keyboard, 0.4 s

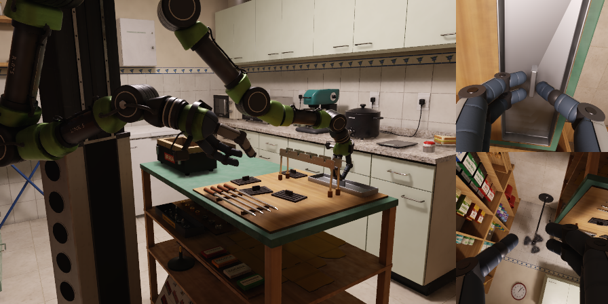R 24 151 709, 75 60 27, -55 34 76, 34, tips 0 -26 146, 12 25 147, -12 25 147. L 446 387 1360, -5 100 -3, 84 6 54, 11, tips 0 14 144, 12 -15 146, -12 -13 145. Base. Camera 440, 0 20 98, 100 2 0

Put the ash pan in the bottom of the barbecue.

R> d1 L> f11 z5 thumb 0 4 2 index 0 -3 1 middle 0 -4 1
